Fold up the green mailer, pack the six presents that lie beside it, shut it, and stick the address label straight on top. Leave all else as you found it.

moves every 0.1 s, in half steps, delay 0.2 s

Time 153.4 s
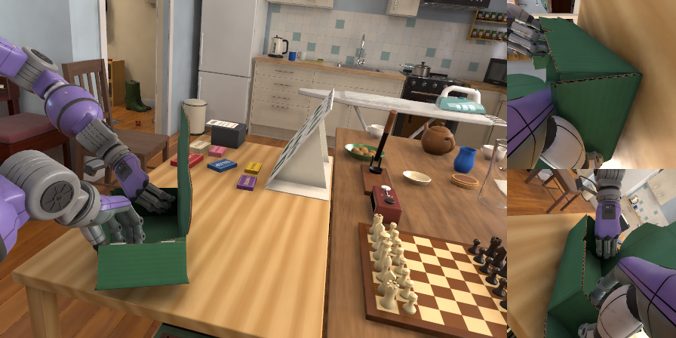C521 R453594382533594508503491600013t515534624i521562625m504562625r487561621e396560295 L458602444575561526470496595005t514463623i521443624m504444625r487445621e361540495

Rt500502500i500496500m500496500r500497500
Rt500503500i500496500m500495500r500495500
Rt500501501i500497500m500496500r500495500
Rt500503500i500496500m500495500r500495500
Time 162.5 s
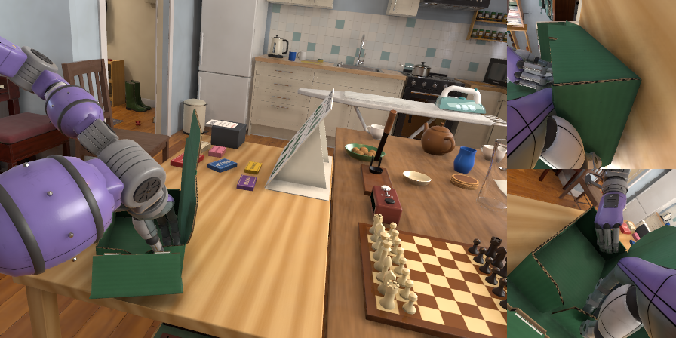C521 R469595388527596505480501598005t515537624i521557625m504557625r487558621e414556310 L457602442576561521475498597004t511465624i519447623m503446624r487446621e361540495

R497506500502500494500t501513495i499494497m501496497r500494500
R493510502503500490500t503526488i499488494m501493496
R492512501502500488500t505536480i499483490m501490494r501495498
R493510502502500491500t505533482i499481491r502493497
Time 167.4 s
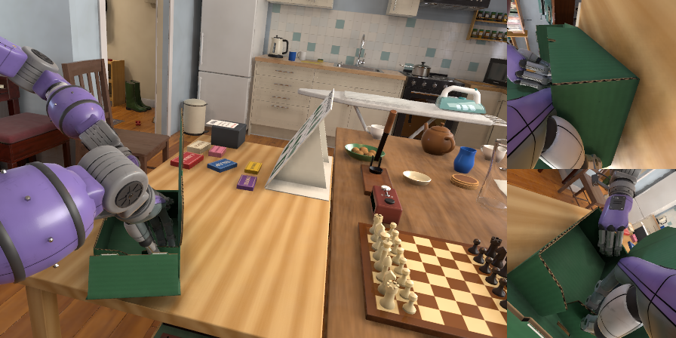C521 R467596389535593507480500598000t516542624i521554625m505552625r488549620e410558307 L458603441577561518479498598005t511467624i521447623m504446624r487446621e362540494

hold
hold
R502504497t500516493i499488495m500497498r500499499 Lt505475490i499507497m500505498r501504499
R503500492t499500500i500499500m500499500r500499500 Lt507464483i499514494m500509496r501505498
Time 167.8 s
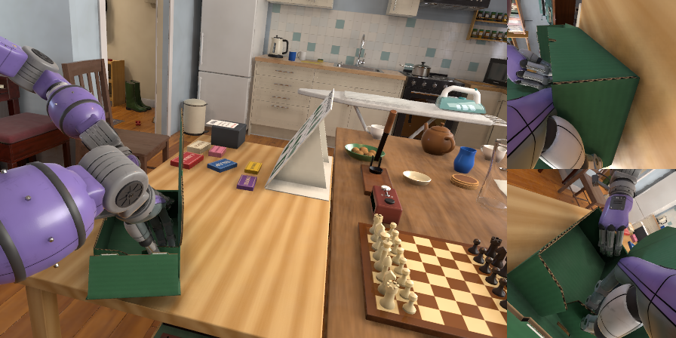C521 R467596389535593507480500598000t516542623i521554625m505552625r488549620e410558307 L458602441578561518479498598005t512466624i521446623m504446624r487446622e362540495

R503498492t500499500i500501500m500501500r500501500 Lt507463483r501505498
R502492494t500499500i500502500m500501500r500501500
R499474494t500499500i500503500m500502500r500501499 Lt507464482
R495454496503504500500t500499500i500503500m500502500r500502499
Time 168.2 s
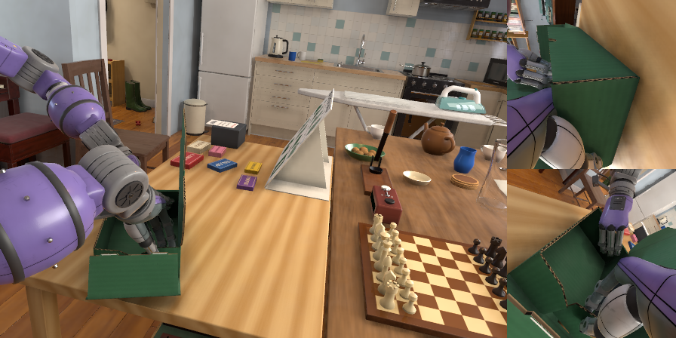C521 R467595387535593507479501598001t516539624i522555625m505553625r488551621e410557307 L458602441578560518479498598004t512465624i522447623m503447624r488447622e362540495

R489442494510520500500t499492500i500508500m500510500r500510499 Li497514493
R487440490517538501500t499497500i500501500m500504500r500507500
R490450477522548502500t499493500i499505500m499507500r500509501
R499462463522550502500t500490500i499509500m499509500r500511501
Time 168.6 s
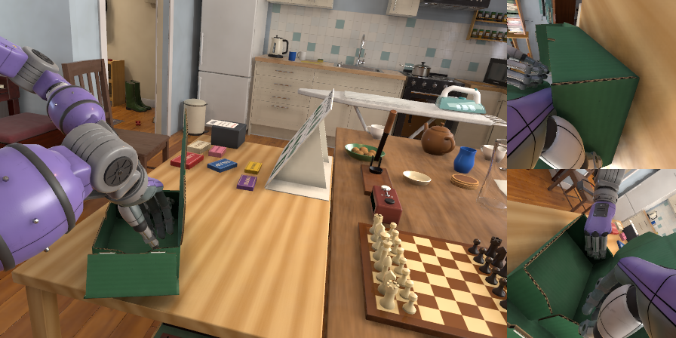C521 R466585386536593508489496599011t516534624i522561625m505560625r487558620e410555303 L458602441578560518479498598003t512465624i520447623m503446624r488446622e362540494

R505480448522550502500t500485500i500515500m499514500r500514501
R510492442523550500500t500484500i500516500m500515500r500512500
R509504443523548500500i500510500m500511500r500511500e433522475
R509512451522548502500e431534494
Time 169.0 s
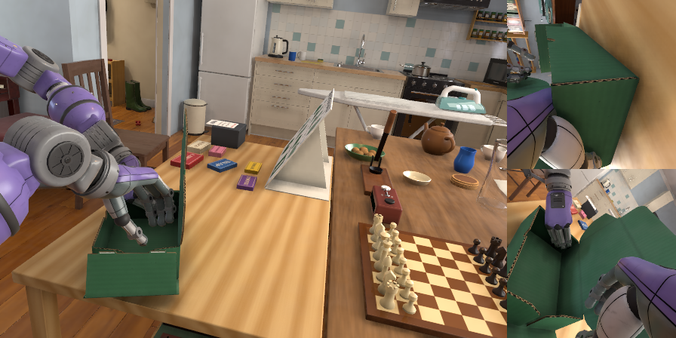C521 R466578377538592509526480594036t515521624i521573625m504572625r487572622e401556295 L458602441577561518479498598003t511465624i518447623m503446624r488446622e362540494

R509520453522548502500
R509526453520550501500r500501500 Lt506465483m502509495r500506497
R509536451520550501500
R509544453520550501500
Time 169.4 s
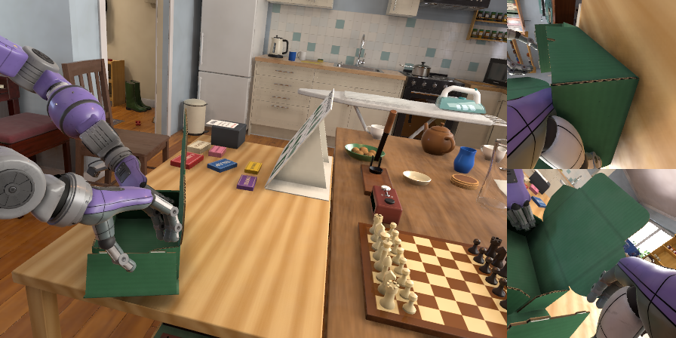C521 R468580366540591511557466575052t515513624i521580625m504580625r487581622e386562292 L458602441577561518479498598003t511465624i518447623m503446624r488446622e362540494

R506554469520548501500
R503562487520548501500
R499570507520550501500
R495570522519548502500e439544628
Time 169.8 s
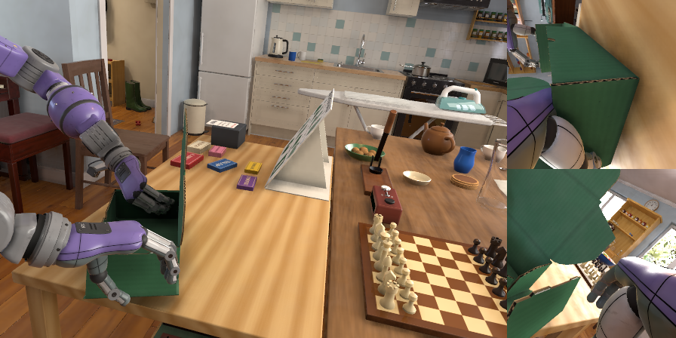C521 R469590358543589510579457544052t515513624i521580625m504581625r487581622e370573301 L458602441577561518479498598003t511465624i518447623m505446624r487446621e362540494

R495546522512528502500e466520578
Re489506530
R502504504500502500500
hold
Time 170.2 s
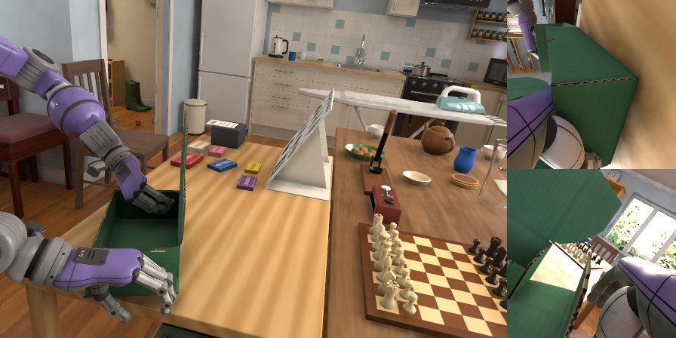C521 R469601360545589509587454516052t515513624i521580625m504581625r487581622e358582323 L458602441577561518479498598003t511465624i518447623m505446624r487446621e362540494

hold
hold
hold
R497500513519502492500e487496487
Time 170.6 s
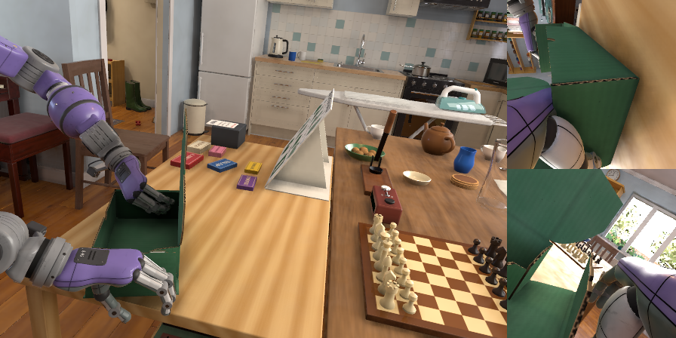C521 R469601361545589508587454516052t515513624i521580625m504581625r487581622e358582324 L458602441577561518479498598003t511465624i518447623m505446624r487446621e362540494

R494498526533500481500e478494480
R492484532516488470500e479492475
R493468535488476460500
R492462542472466455500 Lt505465483i502515493r501505498
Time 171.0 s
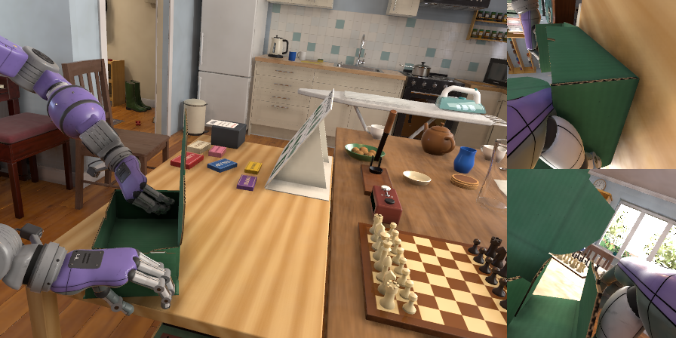C521 R468600365553582520583444509052t515513624i521580625m504581625r487581622e355581322 L458602441577561518479498598003t511465624i518447623m505446624r487446621e362540494

R490466548465460454500
R489474550464456456500 Li499513494
R490480551464454461500 Li494508496
R491488549465452470500
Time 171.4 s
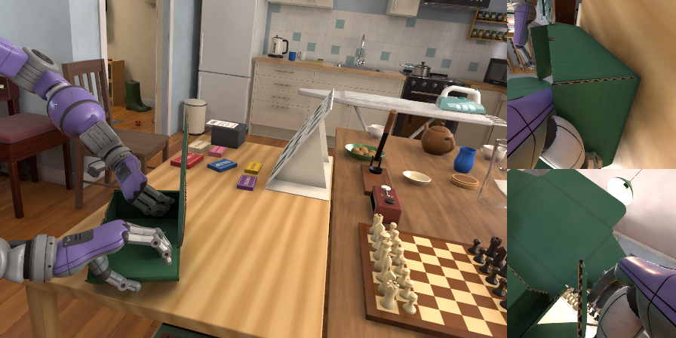C521 R467591374572566522555427541052t514513624i521580625m504581625r487581622e355579315 L458602441578560518479498598003t512466624i527448623m505447624r487447621e362540494

R495496547466452475500 Li497512494m500509496r501506498
R496504540465454480500t502501500 Li498514493
R498506534464458484500
R499508527464462487500t502502500 L502506501500502497500
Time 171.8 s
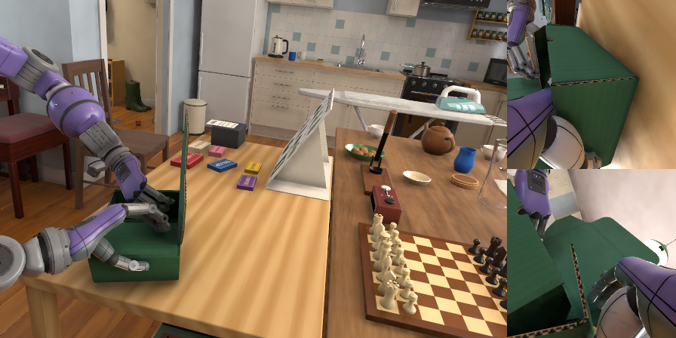C521 R465589384577556532519433572053t514512624i521580625m504581625r487581622e370572300 L458602441577561518479498598004t511465624i521446623m505446624r487446622e362540494

R501510521464466487500 Li501515493r502507497
R503514518459478490500t501503500
R506516515451490494500
R505512507466498498500t501504501 Li503516492r501506497
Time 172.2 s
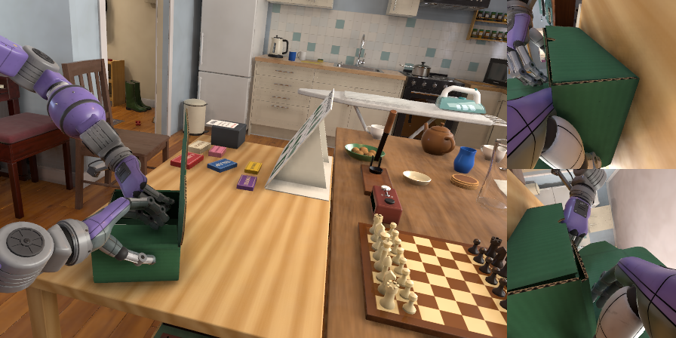C521 R464591390574557536491455589053t515512624i521580625m504581625r487581622e391559290 L458602441577561518479498598004t511465624i517447623m504446624r487447622e362540495

hold
R497504500499498502500t500503500
Li501514493
hold
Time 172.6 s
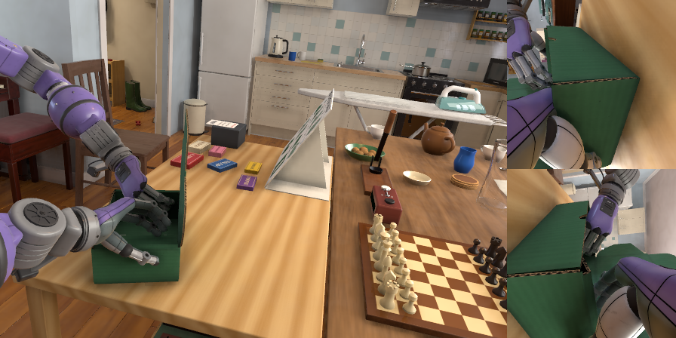C521 R465593390575561525489473596051t516514625i521580625m504581625r487581622e405548290 L458602441577561518479498598004t511465624i520447623m505446624r488446622e362540494

Lt504465483i499512495r501505498
R502500501t500502500 Li496509496
R500506503487500497500i500499500r500495500
R502520504464500494500t501514498i500493499m500496499r500494500 Li498512494r500506497
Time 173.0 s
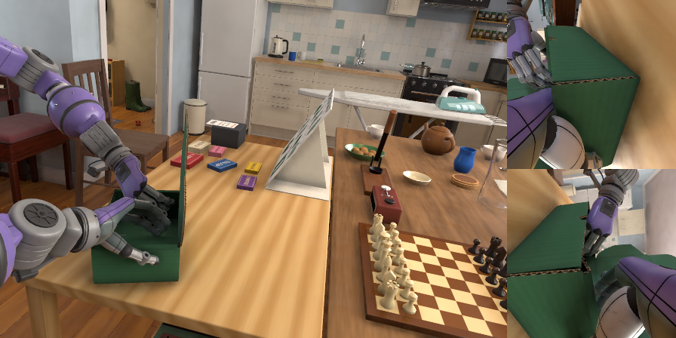C521 R465593391575561526489473596051t515514625i521580625m504581625r487581622e405548289 L458602441578560518479498598004t512465624i523447623m505446624r488446622e362540494

R502526501457500494500t502527494i500485498m500492498 Li499514494
R503524500467502494500t504536489i499480496m500489497
R500520500478504495500m500493499
R499516504484504498500t507530490i500486497m500491499r500496500
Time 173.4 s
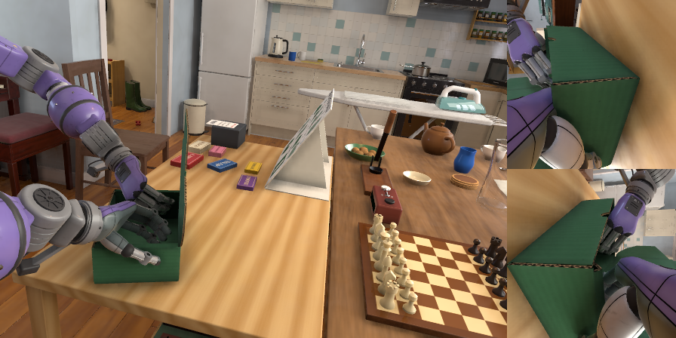C521 R466597390578562511488497599033t513524623i521570624m504575624r487575622e412543292 L458602441577561518479498598004t511465624i520447623m505446624r487446621e362540494

R498514506489506501500i500490497m500492499r500492500
R498514506493506502500t509526490i500491498m500492499r500491500
R498514506496506502500t509527489i500491497m500494499r500492500
R498514506496506502500t509527489i500490497m500495500r500494500
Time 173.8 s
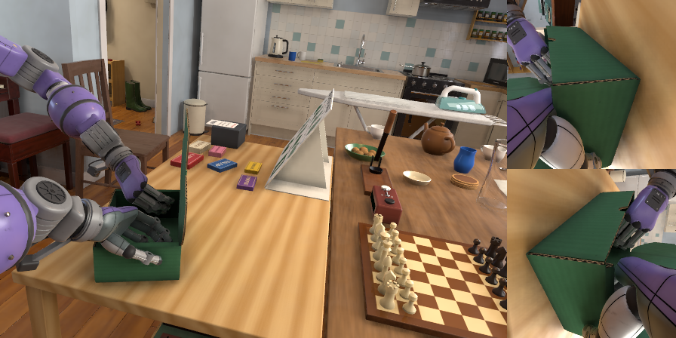C521 R466598388580560500493508599011t511534621i520558622m504563622r487569622e414543295 L458602442577561518479498598004t511466624i520448623m505447624r487447621e362540495

R499514504496506502500t510528489i500489497m500496500r500496500
R502514504t508528488i499488496m500496500r500496500
hold
R503514502502498501500
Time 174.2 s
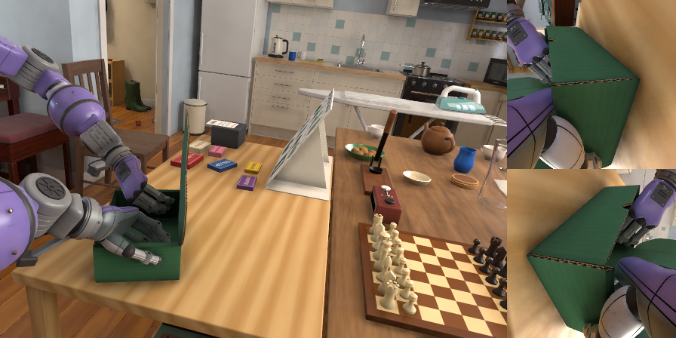C521 R466599387580560495498511599006t511536622i521557623m504558622r487562622e414544296 L458602442577561518479498598004t511466624i520448623m505447624r487447621e362540495

R504514501503496502500
hold
hold
hold
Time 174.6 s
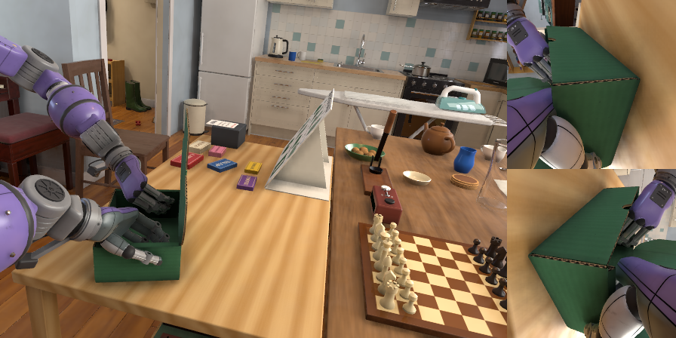C521 R466599387580560497496510599005t510537621i519557623m504558623r487560622e414544296 L458602442577561518479498598004t511466624i520447623m505447624r487447621e362540495

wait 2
R508518503506492502500
R512520504510486503500
R511520506509488502500
Rt509530487i501487496m501495499r500497500
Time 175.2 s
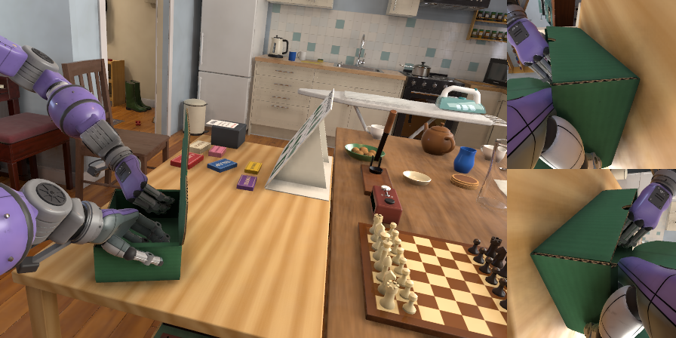C521 R467599387580560502492507599004t510537621i519556622m504557622r487560622e414544295 L458602442577561518479498598004t511466624i520448623m505447624r487447621e362540495

hold
R503516505
hold
hold
R505522504506488505500t508525490i499491497m500498499
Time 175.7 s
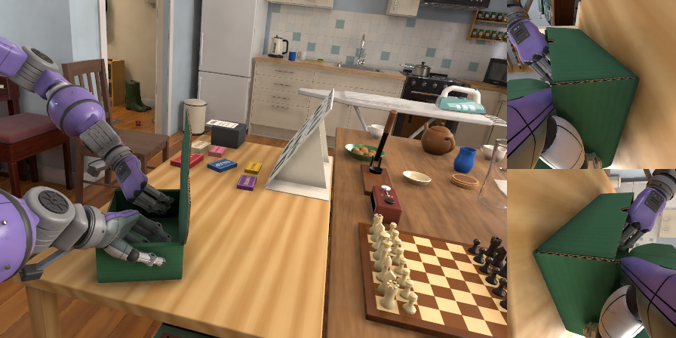C521 R468599388580560506489504599003t510536622i522554623m505556623r487557622e413543294 L458602442577561519478498598004t511466624i520448623m505447624r487447621e362540494

R508524503513476506500t507521492i499494497m500499499
R506522502516476505500t507519494i499496498m500501500 Lr501504498
R503522502513482503500t507517495i499497499
R502524501507488501500t507515496i499498500m500501501
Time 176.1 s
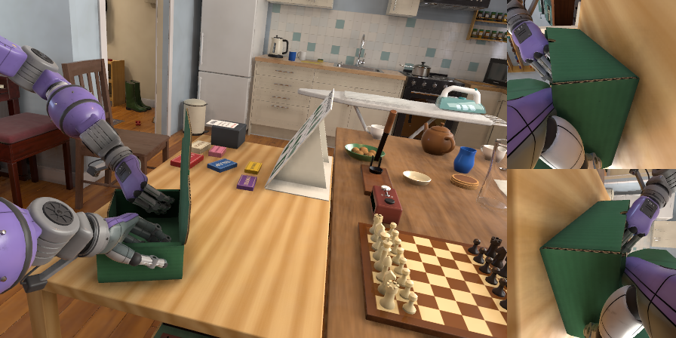C521 R468600388578560518479498598004t509536622i521554623m505556623r487557622e413542293 L458602442577561519478497598004t511466624i520448623m505447624r487447621e362540494

R503528502503494500500t507515496
R505530504498502496500i500499500m500501501
R505532504493508492500t508515495
R503534505490512490500t508515496
